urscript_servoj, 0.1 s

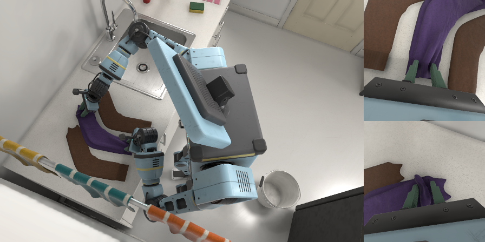R joints 93 48 -113 93 53 -36 54, 576 -263 932, 58 16 -80, 26 -97 -1, 31. L joints 47 7 -73 113 14 -102 64, 349 -59 931, 49 -14 -86, -28 -96 0, 31. Torso joints 519. Base. Camera 224 405 2173, -11 -42 -90, -99 11 7
servoj([1.6212, 0.8315, -1.9653, 1.6292, 0.9301, -0.6365, 0.9395]) # right
rq_move(182) # right
servoj([0.8156, 0.1140, -1.2818, 1.9780, 0.2496, -1.7754, 1.1152]) # left
rq_move(182) # left
set_torso([0.519])
set_base([0.000, 0.000, 0.0000])

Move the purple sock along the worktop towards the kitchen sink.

rq_move(181) # right
set_base([0.000, 0.000, 0.0003])
